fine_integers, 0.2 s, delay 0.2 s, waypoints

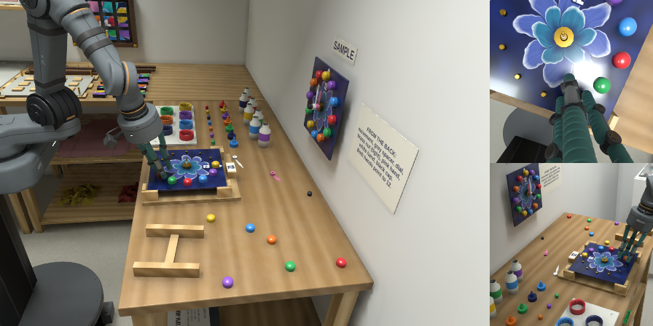R 487 -46 53, 26 16 -95, 88 -45 16, 27. Camera 551 -885 591, 18 83 -52, 98 -17 6
48705,-4643,5278,26268,16518,4823,2730

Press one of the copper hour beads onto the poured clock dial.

48697,-4665,4295,26337,16576,4700,1855
